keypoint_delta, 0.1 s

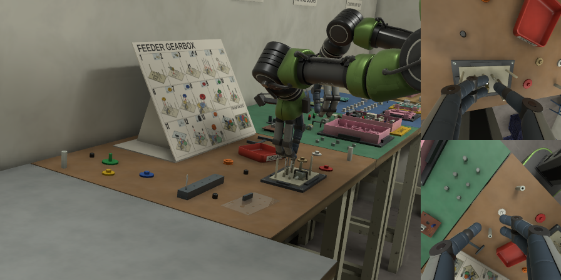R 326 273 1501, 1 100 0, 25 0 -97, 31, tips 0 -25 146, 12 23 147, -12 23 146. L 211 324 1233, 15 97 21, 54 -26 80, 9, tips 0 13 146, 12 -12 147, -12 -12 147. Base. Camera 391, 2 25 97, 100 -9 0

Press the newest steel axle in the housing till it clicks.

R500500500499500505501500496t500500500i500500500m500500500 L501514500503498502498501495t500500500i500499500m500501500 B500500500
